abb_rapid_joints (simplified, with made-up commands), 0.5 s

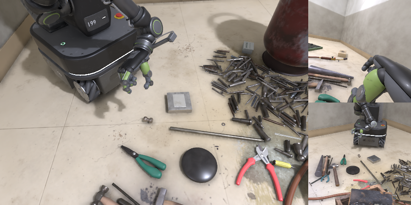R joints 137 -3 37 111 96 91 6, 465 -117 240, 52 -35 -78, -8 -93 36, 35, tips 18 16 101, 19 85 101, 6 50 71, -12 46 63, -26 44 58. Torso joints 27. Camera 787 -365 672, -45 44 -77, 73 69 -3
MoveAbsJ [137.4,-3.2,36.6,111.1,96.4,91.1,5.7], v10, fine, tool0;
g_MoveTo 35.2;
Set_thumb [17.8,15.9,100.7];
Set_index [18.5,84.6,100.7];
Set_middle [6.3,50.1,70.8];
Set_ring [-12.1,46.0,63.3];
Set_little [-26.1,44.0,57.7];
Set_torso [26.9];

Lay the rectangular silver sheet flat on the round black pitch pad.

MoveAbsJ [134.6,0.9,40.3,108.3,94.5,84.0,-15.6], v100, fine, tool0;
g_MoveTo 35.9;
Set_thumb [18.0,15.3,101.0];
Set_index [18.5,84.8,100.7];
Set_middle [6.3,50.1,71.0];
Set_ring [-12.1,46.1,63.3];
Set_little [-26.1,44.0,57.8];
